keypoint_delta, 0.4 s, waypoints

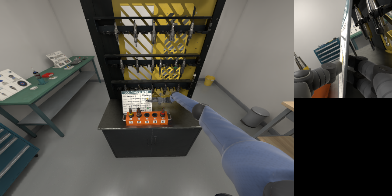R 7 716 862, -100 0 -2, -2 50 87, 0, tips 0 -10 176, 15 9 178, -15 9 177. Base. Camera 844, 0 62 78, 100 0 0

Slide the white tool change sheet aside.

R432500499501500497501500498t500523488i500480490m500484492
